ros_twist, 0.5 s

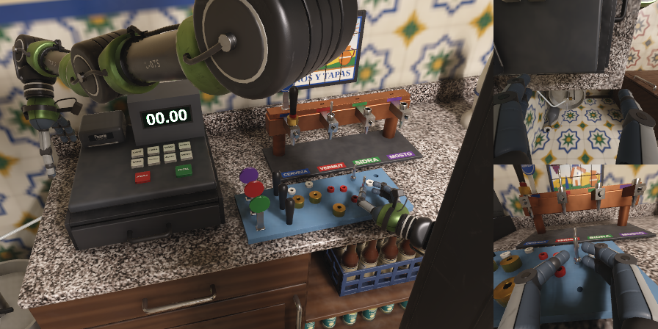R 449 -152 966, 100 -1 -7, -1 -100 0, 18, tips 0 -18 146, 12 17 146, -12 17 147. L 579 627 1150, 0 0 -100, -99 12 0, 126, tips 0 75 145, 12 -74 147, -12 -74 147. Base. Camera -289 327 1687, 79 -15 -60, -21 -98 -4

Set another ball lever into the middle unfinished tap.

right_twist: {linear: {x: 0.053, y: 0.000, z: 0.000}, angular: {x: 0.00, y: 0.00, z: 0.00}}
right_gripper: {position: 0.017}
right_thumb: {thumb_x: 0.000, thumb_y: 0.004, thumb_z: 0.000}
right_index: {index_x: 0.000, index_y: -0.003, index_z: 0.000}
right_middle: {middle_x: 0.000, middle_y: -0.005, middle_z: 0.000}
left_twist: {linear: {x: 0.001, y: 0.000, z: 0.000}, angular: {x: 0.00, y: 0.00, z: 0.00}}
left_gripper: {position: 0.126}
left_thumb: {thumb_x: 0.000, thumb_y: 0.000, thumb_z: 0.000}
left_index: {index_x: 0.000, index_y: 0.000, index_z: 0.000}
left_middle: {middle_x: 0.000, middle_y: 0.000, middle_z: 0.000}
cmd_vel: {linear: {x: 0.000, y: 0.000}, angular: {z: 0.000}}
